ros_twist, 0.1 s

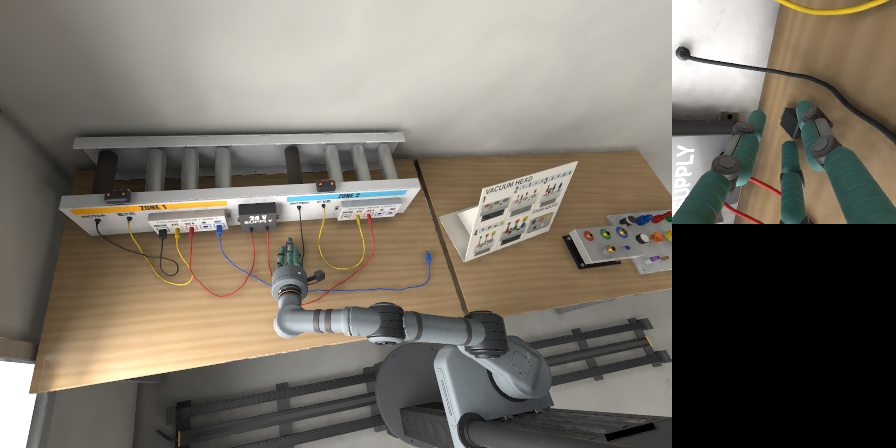R 520 596 25, 87 -9 -48, -33 -83 -44, 34. Base. Camera 119 667 1004, 43 -21 -88, -15 -98 16

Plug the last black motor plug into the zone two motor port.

twist: {linear: {x: 0.000, y: 0.000, z: 0.000}, angular: {x: 0.00, y: 0.00, z: 0.00}}
gripper: {position: 0.000}
cmd_vel: {linear: {x: 0.000, y: 0.000}, angular: {z: 0.00}}
